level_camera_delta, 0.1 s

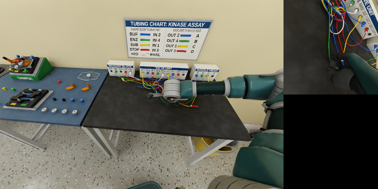R 172 507 359, 23 94 -27, 17 23 96, 0, tips 33 79 94, 29 112 120, 5 40 64, -10 37 59, -22 37 54. Base. Head -14 46. Camera 536, 0 72 69, 100 0 0

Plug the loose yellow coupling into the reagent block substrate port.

R501500494499500500500t500500501i499497501r500500501l500500500 B500500500 E499500
